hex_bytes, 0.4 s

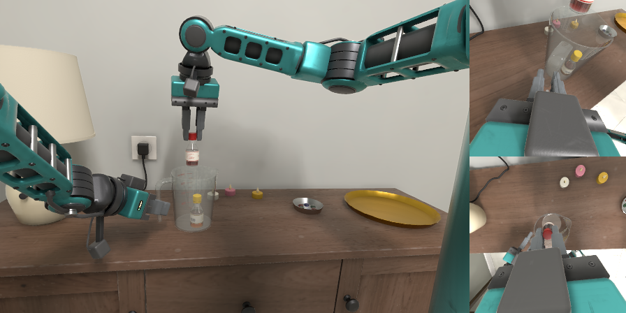R -93 90 596, -8 95 30, 97 1 26, 19. L -155 246 535, 41 47 78, 88 0 -47, 18. Camera 309, 1 23 97, 100 -5 0

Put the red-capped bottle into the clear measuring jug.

712803AE0800800800DA6800800801800800800DB1
